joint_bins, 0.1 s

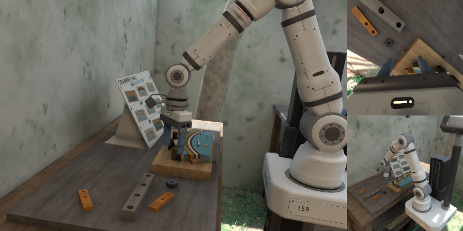R joints 85 18 120 -1 42 -40, 98 -432 131, -1 0 -100, -70 -71 0, 68. Torso joints 469. Base. Camera 963 -255 457, -95 -20 -25, -23 97 7

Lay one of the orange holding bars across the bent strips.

116 130 126 129 128 121 158 128 128 128 128
